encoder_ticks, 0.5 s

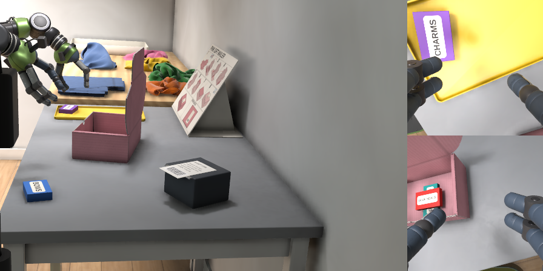R joints 13 -11 120 60 -82 74, 511 -172 988, 62 20 -76, 0 -97 -26, 60, tips 0 -39 146, 12 37 146, -12 38 147. L joints 34 -21 120 34 -56 126, 405 373 893, 25 12 -96, 96 -16 23, 66, tips 0 42 145, 12 -41 147, -12 -41 147. Torso joints 696. Base. Camera 953 -1481 1284, -4 96 -28, 100 6 7
2192,1918,3418,2736,1116,2890,60,0,-39,146,12,37,146,-12,38,147,2437,1804,3418,2435,1414,3477,66,0,42,145,12,-41,147,-12,-41,147,696,0,0,2048

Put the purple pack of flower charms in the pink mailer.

2192,1917,3418,2736,1117,2890,60,0,-39,146,12,38,147,-12,38,147,2507,1788,3424,2423,1422,3501,66,0,42,146,12,-41,147,-12,-40,147,696,0,0,2048
